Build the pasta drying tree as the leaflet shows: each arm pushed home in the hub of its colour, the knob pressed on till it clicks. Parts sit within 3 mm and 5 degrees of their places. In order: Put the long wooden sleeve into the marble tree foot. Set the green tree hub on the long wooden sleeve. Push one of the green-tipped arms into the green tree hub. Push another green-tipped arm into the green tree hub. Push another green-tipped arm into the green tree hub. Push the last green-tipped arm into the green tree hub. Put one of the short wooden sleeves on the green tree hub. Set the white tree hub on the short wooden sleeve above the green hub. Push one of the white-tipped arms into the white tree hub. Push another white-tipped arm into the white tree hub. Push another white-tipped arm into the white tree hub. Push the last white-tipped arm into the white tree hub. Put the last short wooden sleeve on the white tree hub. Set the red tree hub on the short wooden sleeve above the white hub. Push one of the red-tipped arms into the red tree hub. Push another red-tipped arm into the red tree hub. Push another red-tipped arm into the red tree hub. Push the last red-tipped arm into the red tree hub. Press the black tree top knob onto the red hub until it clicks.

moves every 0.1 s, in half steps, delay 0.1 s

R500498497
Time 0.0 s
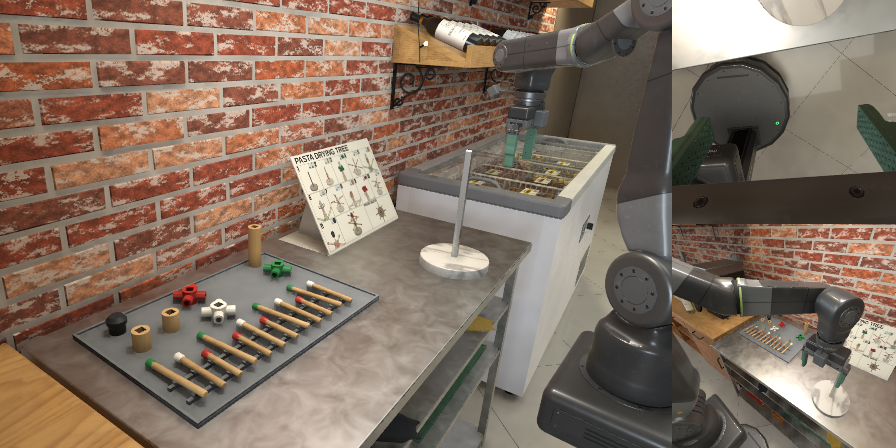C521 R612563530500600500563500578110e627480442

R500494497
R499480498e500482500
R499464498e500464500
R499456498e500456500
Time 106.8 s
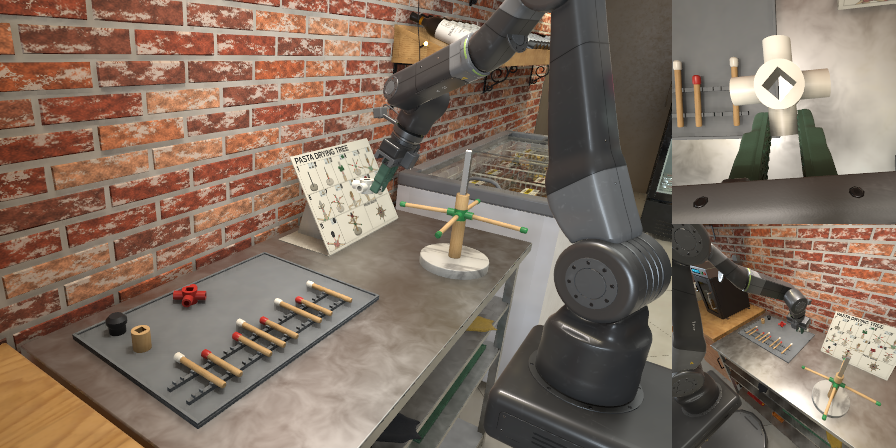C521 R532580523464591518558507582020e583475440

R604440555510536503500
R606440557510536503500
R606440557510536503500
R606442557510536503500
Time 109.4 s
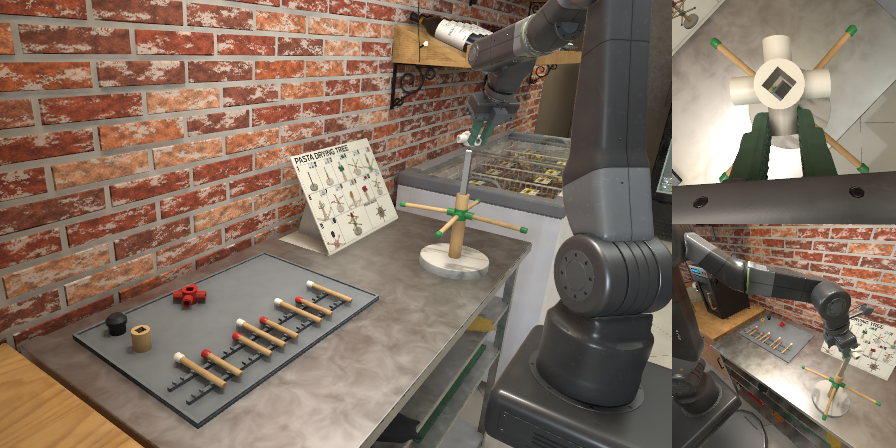C521 R593558555489589544597500524020e599473442

R500526497
R499530498
R499546498
R498564497
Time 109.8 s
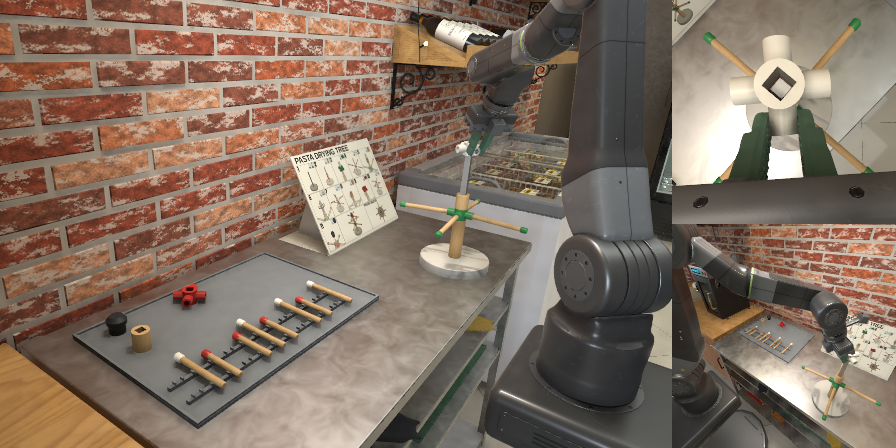C521 R593567555489589544597500524020e599474445

R499582498
R499590498
R499580498
R498560497
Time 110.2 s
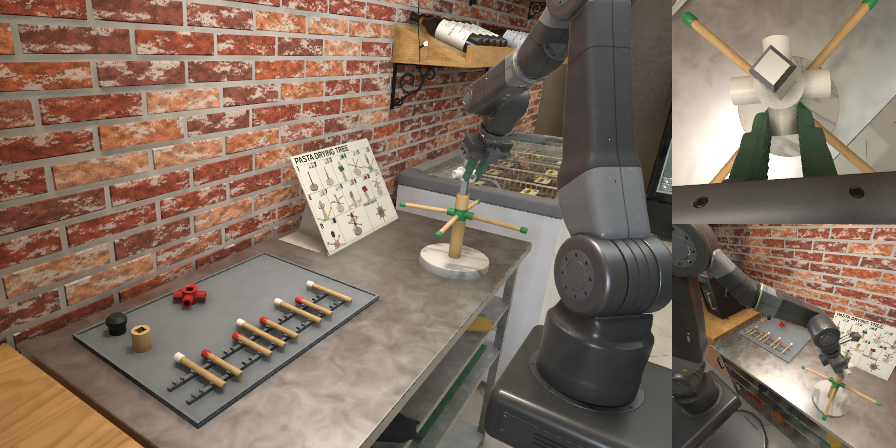C521 R593585555489589544597500524020e597478454

R498538497
R498522497
R499510498
hold
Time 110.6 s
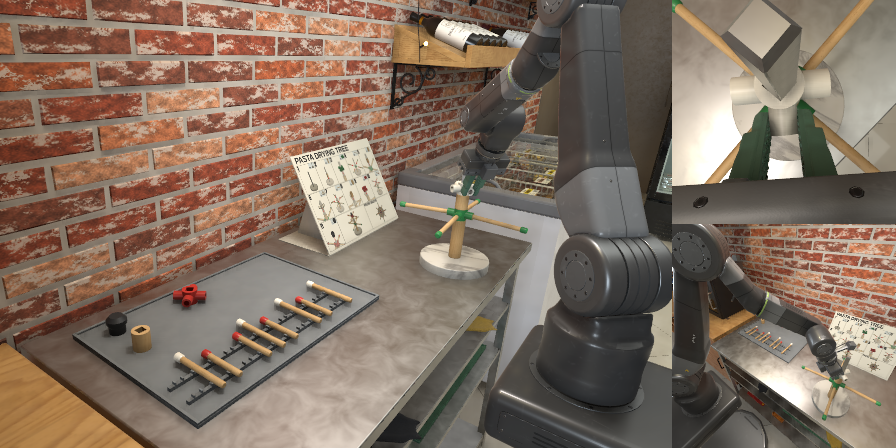C521 R593591555489589544597500524020e596479457

hold
R499500498500498500516
hold
hold
hold
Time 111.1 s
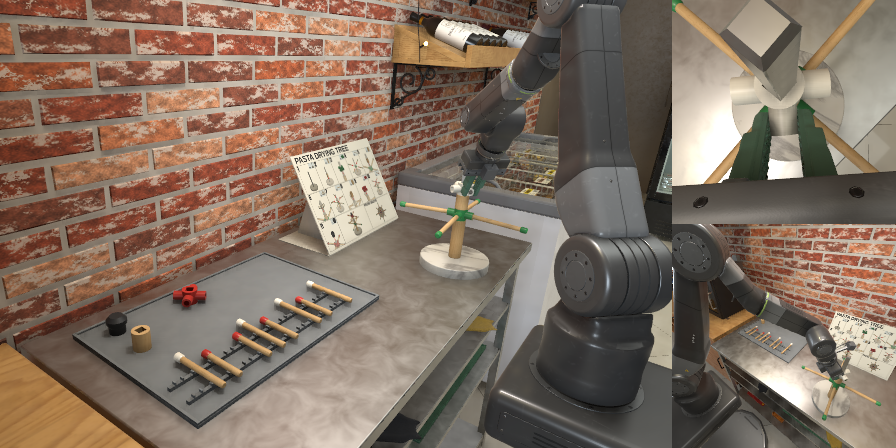C521 R593591555489589544597500525020e596480457

hold
hold
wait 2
R502482489
R505466479
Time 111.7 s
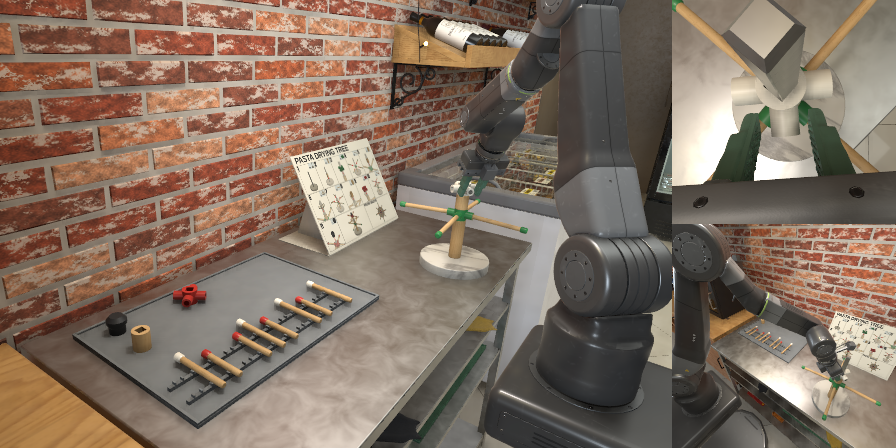C521 R593591555488589544597500525036e596480457

R504460472497500500500
R499466468493500497500
R480478452485498493500
R459492436477494492500
